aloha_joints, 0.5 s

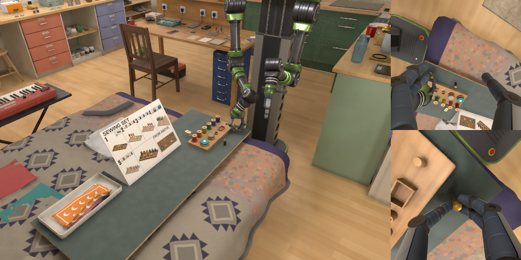R joints -43 11 75 -39 -86 -89, 458 37 31, -1 1 -100, -70 71 2, 9, tips 0 -14 144, 12 12 146, -12 12 146. L joints -2 5 122 -14 -89 -162, 517 231 257, 1 0 -100, 94 34 1, 100, tips 0 59 146, 12 -58 146, -12 -58 146. Torso joints 615. Base. Camera 1828 671 1042, -68 -47 -56, -56 83 -1
[-0.039, 0.088, 2.129, -0.243, -1.546, -2.833, 0.79, 0.000, 0.059, 0.146, 0.012, -0.058, 0.146, -0.012, -0.058, 0.146, -0.748, 0.192, 1.318, -0.685, -1.500, -1.553, 0.07, 0.000, -0.014, 0.144, 0.012, 0.012, 0.146, -0.012, 0.012, 0.146, 0.615, 0.000, 0.000, 0.000]

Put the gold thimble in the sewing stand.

[-0.039, 0.088, 2.129, -0.243, -1.546, -2.833, 0.79, 0.000, 0.059, 0.146, 0.012, -0.058, 0.147, -0.012, -0.058, 0.147, -0.707, 0.165, 1.467, -0.646, -1.628, -1.599, 0.00, 0.000, -0.009, 0.142, 0.012, 0.008, 0.144, -0.012, 0.009, 0.145, 0.615, 0.000, 0.000, 0.000]
